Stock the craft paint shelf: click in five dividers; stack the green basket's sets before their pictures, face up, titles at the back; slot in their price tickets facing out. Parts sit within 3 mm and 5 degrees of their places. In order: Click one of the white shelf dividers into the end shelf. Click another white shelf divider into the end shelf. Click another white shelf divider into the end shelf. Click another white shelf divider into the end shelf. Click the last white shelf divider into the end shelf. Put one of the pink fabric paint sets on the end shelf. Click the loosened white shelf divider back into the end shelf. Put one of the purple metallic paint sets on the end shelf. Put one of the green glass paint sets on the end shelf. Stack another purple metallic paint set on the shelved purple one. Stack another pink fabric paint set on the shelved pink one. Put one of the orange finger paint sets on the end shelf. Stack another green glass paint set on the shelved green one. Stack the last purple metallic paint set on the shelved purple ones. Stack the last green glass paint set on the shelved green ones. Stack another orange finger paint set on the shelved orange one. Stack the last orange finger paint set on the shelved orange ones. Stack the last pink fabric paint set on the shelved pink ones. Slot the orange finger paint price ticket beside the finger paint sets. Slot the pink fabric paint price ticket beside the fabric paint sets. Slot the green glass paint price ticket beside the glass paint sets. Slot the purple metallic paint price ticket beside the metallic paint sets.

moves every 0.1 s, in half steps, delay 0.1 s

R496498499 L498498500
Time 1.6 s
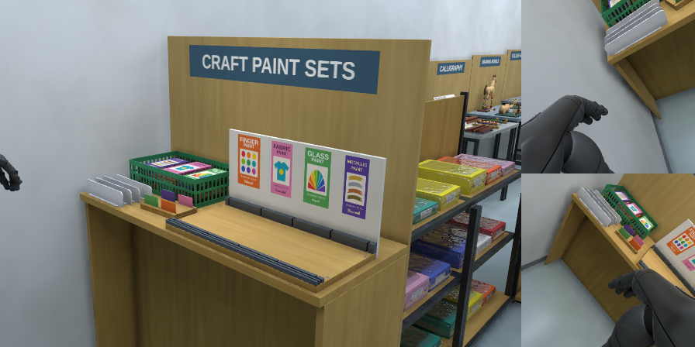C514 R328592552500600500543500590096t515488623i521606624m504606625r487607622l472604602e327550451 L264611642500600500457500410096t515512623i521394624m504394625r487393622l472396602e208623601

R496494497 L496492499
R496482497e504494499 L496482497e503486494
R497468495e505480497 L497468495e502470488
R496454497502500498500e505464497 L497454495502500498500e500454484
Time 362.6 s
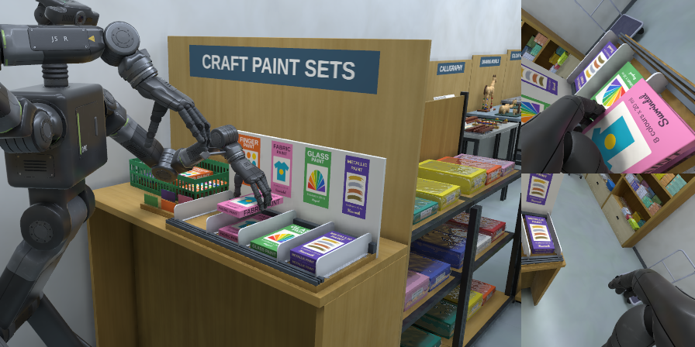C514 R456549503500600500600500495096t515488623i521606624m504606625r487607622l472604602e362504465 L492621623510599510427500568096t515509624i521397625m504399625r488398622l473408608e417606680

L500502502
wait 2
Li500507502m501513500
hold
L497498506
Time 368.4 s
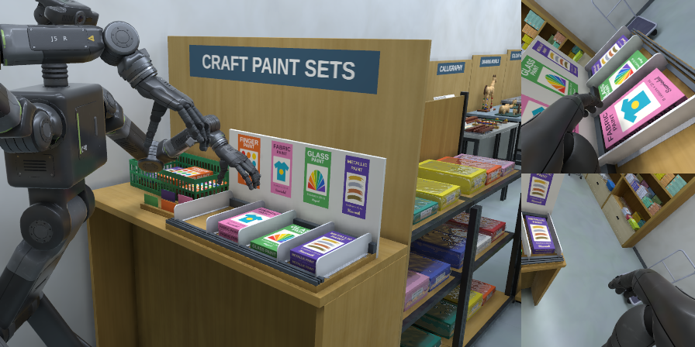C514 R455549503500600500600500495096t515488623i521606624m504606625r487607622l472604602e362505465 L478613647515599506422508563096t515526615i521380616m504380617r487380613l472383593e399603699

L421496618503488505500e382454569
L420496614503490505500e376460550
L416496614503490505500e371480525
L412498609502490502500e377504495
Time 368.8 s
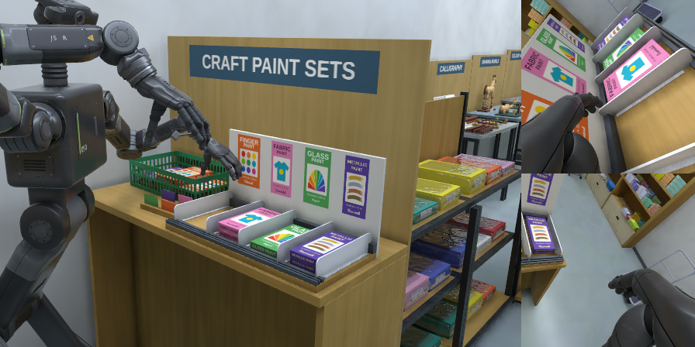C514 R455549503500600500600500495096t515488623i521606624m504606625r487607622l472604602e362505465 L462613670513599509418506557096t515526615i521380616m504380617r487380613l471383593e376595713

L408498611501490504500e382518476
L410500611503490505500
L414500613503488505500
L423500619501488504500
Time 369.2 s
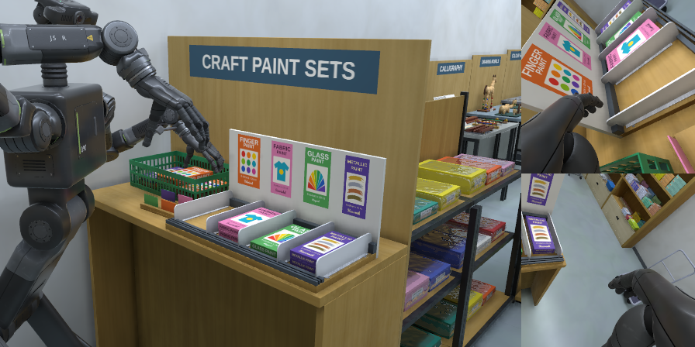C514 R455549503500600500600500495096t515488623i521606624m504606625r487607622l472604602e362505465 L444612692511599511414504551096t515526615i521380616m504380617r487380613l471383593e353597709

L433498624501488504500
L446498630503488505500
L453498635503488505500
L457498637501488504500
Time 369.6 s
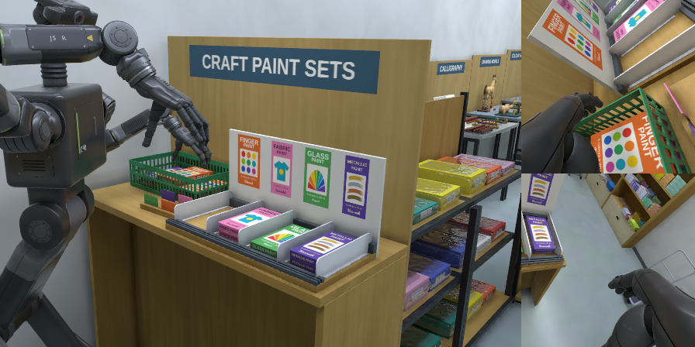C514 R455549503500600500600500495096t515488623i521606624m504606625r487607622l472604602e363505465 L431611717509599513411502545096t515526615i521380616m504380617r487380613l471383593e341598705

L460500634501488504500
L466506614503488505500
L474512589503490505500
L482514558
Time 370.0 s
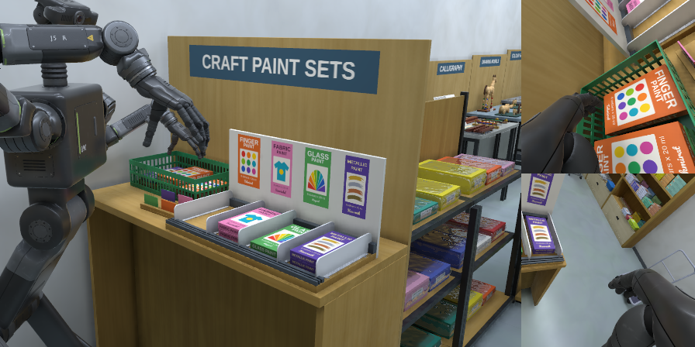C514 R455549503500600500600500495096t515488623i521606624m504606625r487607622l472604602e363504465 L423612741506599514407500538096t515526615i521380616m504380617r487380613l471383593e341595707

L490514531
L498508512
L502504502
hold
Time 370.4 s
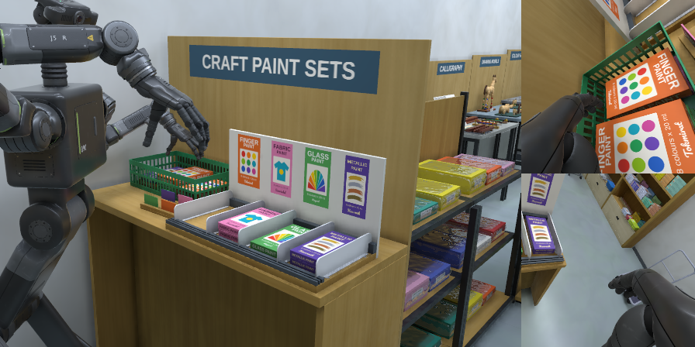C514 R455549503500600500600500495096t515488623i521606624m504606625r487607622l472604602e363504465 L421614748504599514407499536096t515526615i521380616m504380617r487380613l471383593e342594708

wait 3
L503498494
L505498495
hold
hold
